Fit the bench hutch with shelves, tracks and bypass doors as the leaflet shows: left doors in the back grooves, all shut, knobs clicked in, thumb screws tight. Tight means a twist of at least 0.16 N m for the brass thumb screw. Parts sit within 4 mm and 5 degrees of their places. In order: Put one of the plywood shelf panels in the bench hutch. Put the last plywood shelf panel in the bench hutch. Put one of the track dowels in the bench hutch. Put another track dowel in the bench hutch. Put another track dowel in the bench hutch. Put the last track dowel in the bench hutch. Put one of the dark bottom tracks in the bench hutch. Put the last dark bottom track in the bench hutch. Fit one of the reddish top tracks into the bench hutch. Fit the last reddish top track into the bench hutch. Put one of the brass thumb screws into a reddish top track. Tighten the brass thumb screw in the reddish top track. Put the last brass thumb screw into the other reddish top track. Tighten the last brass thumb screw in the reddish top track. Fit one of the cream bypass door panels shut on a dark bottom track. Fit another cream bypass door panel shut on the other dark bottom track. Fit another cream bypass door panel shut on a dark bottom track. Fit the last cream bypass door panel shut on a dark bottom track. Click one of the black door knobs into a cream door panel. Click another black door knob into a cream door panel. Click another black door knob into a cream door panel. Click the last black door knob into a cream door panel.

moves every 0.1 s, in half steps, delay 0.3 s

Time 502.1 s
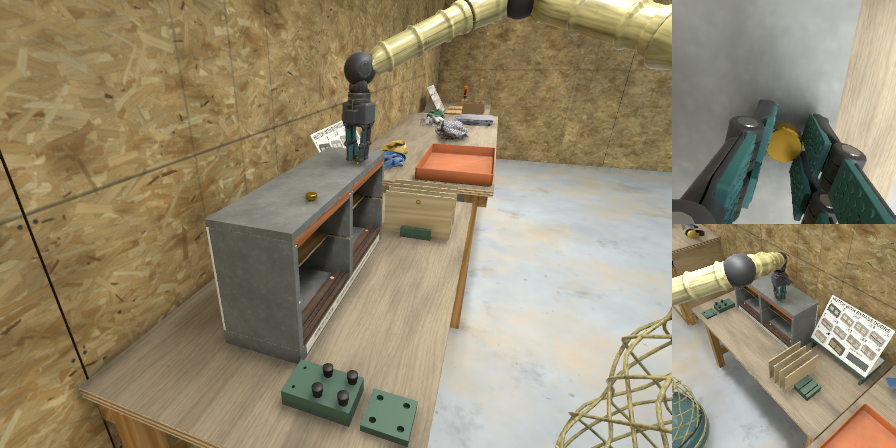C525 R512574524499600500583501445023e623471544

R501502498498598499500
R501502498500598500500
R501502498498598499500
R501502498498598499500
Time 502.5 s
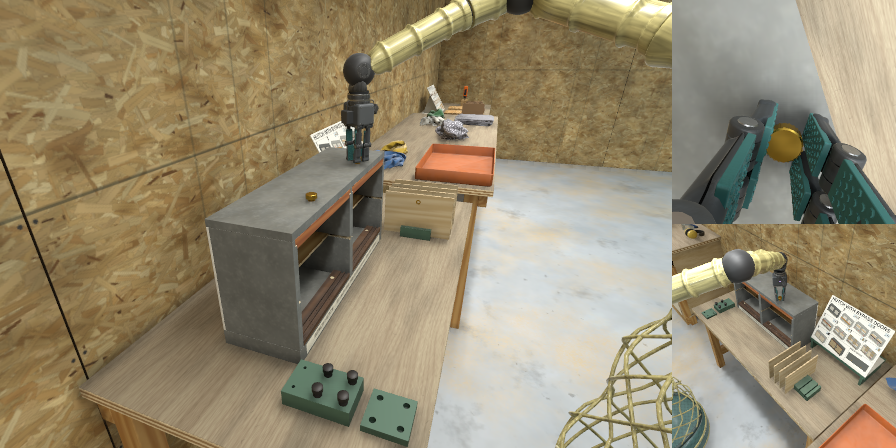C525 R512574524499600500536501407023e621466541

R501502498498600499500
R501502498498598499500e484472474
R501502498498588499500
R501504498500570500510
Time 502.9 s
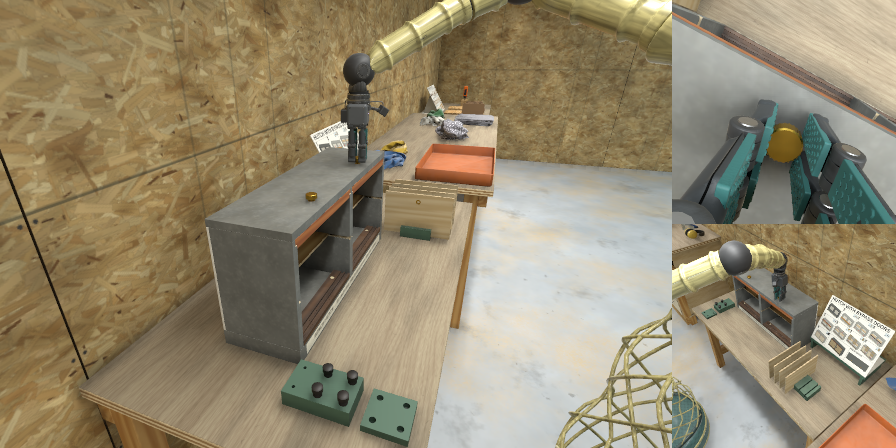C525 R512574524499600501464500407023e619461537

R501504498501540498500
R501502498498514499500
hold
R499496502500500500500
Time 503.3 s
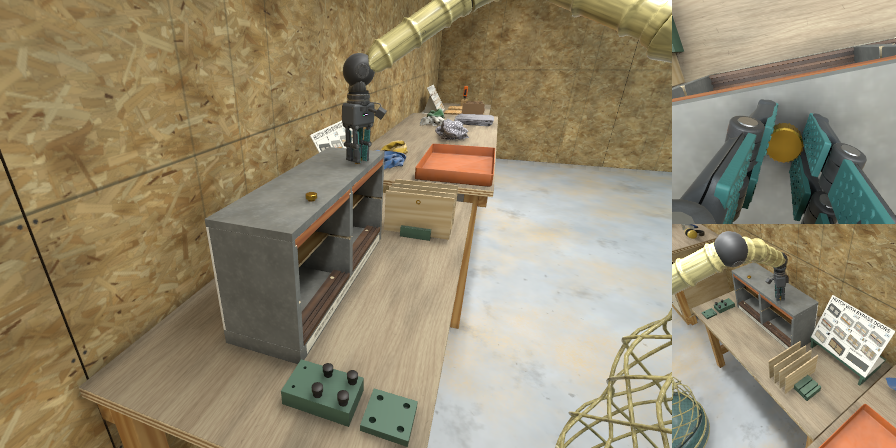C525 R512574524500600501419500442032e616456533

R489498517
R480500530503500499500
R478502520
R485500499
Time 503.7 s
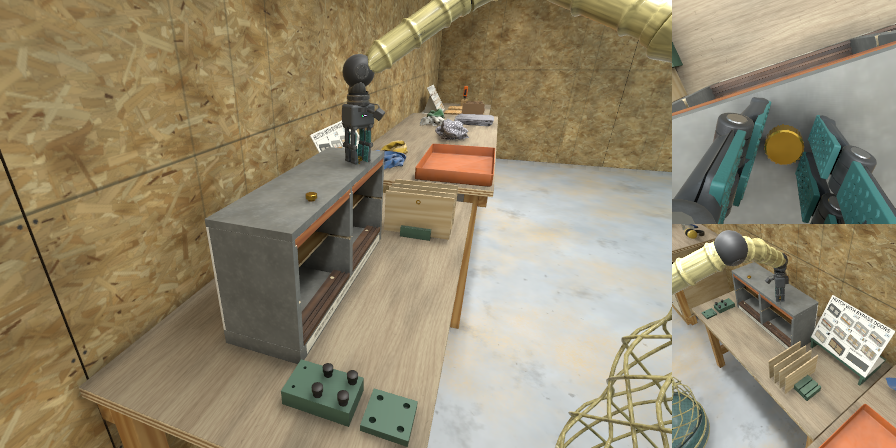C525 R512574525500600500417500444033e616457533

R503498477
R520496458
R527496449
R530496452500500500500
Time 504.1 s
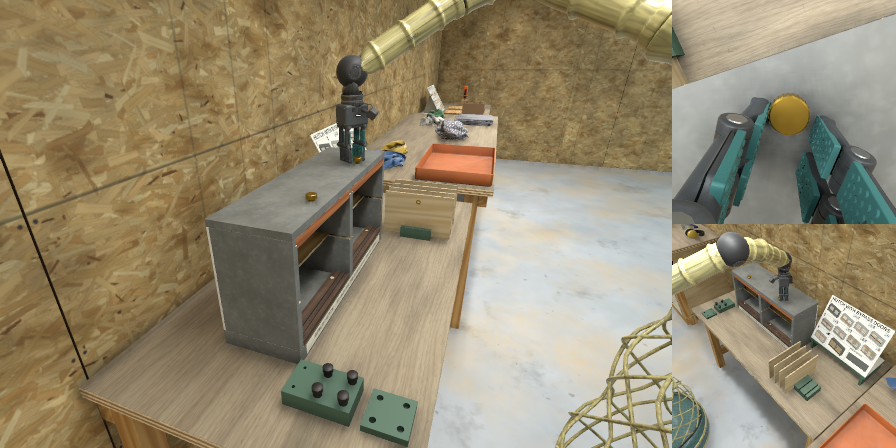C525 R508575528501600501417501444033e614458532

R529498475
R525498504
R507500529
R485500542
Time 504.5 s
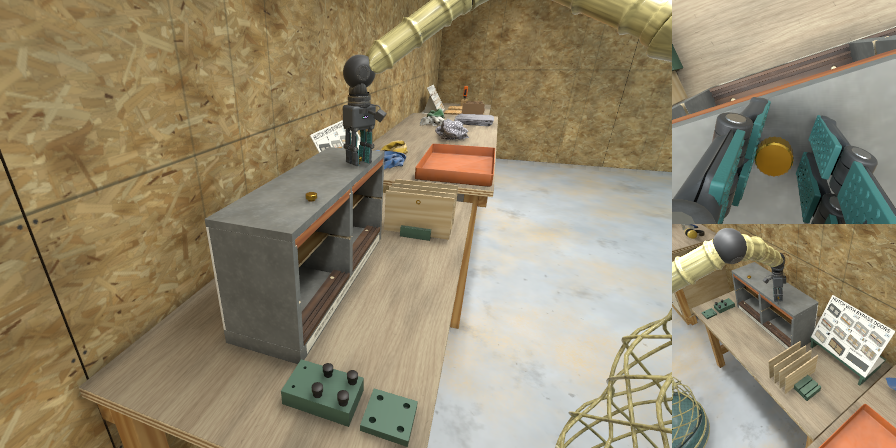C525 R514574520501600501417501444033e617454532

R474500550
R476500546
R475498525
R479498498
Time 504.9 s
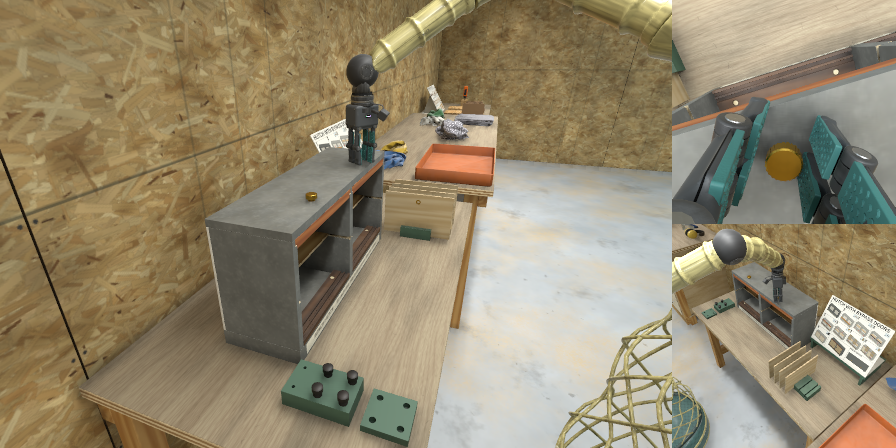C525 R513574525500600501417501444033e617457534

R495498470
R514498456
R528498451
R528496451
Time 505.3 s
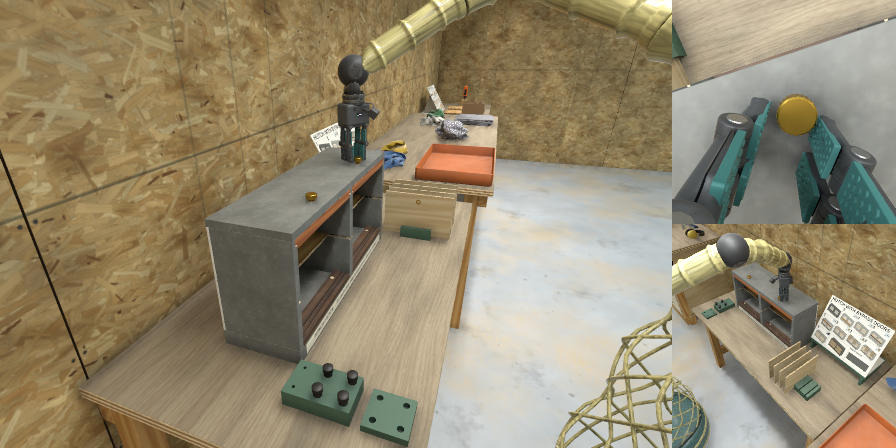C525 R509574528501600501417501444033e614458532

R527498474
R524498501
R506500528
R487500543
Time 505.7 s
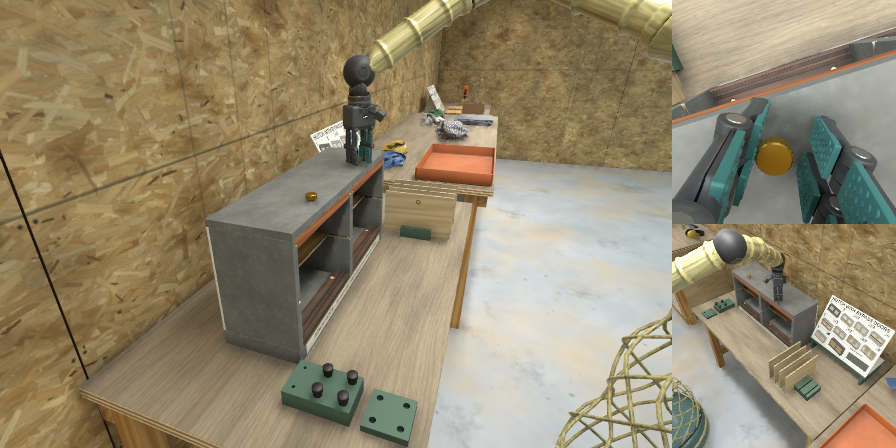C525 R514574520501600501417501444033e617454532

R476500550
R473500547
R475500525
R477498501
